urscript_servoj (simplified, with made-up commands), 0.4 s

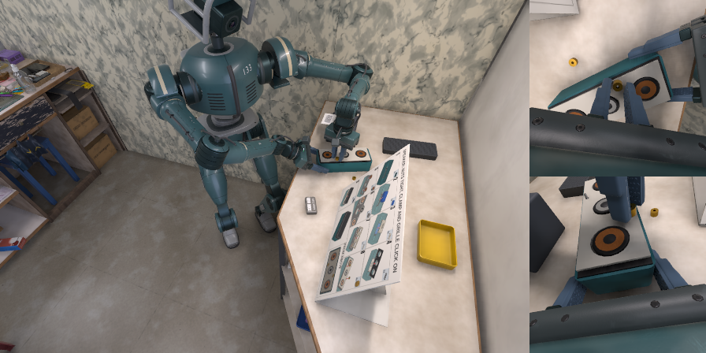R joints 81 -12 -121 97 0 -42 -80, 330 266 17, 36 80 -48, 91 -41 0, 80. L joints 49 66 -49 122 78 -99 165, 372 295 74, 0 -1 -100, -90 -44 0, 19. Torso joints 340. Base. Camera 987 -227 830, -63 23 -74, 40 91 -6
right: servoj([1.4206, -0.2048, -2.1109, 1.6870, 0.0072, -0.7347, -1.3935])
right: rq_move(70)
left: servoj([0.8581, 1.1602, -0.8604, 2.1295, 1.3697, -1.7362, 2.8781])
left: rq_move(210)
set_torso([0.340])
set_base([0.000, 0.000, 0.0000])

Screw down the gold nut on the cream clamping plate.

right: servoj([1.4127, -0.2007, -2.1088, 1.6884, -0.0103, -0.7381, -1.3895])
right: rq_move(93)
left: servoj([0.8851, 1.1682, -0.8922, 2.1309, 1.3770, -1.7248, 2.3397])
left: rq_move(232)
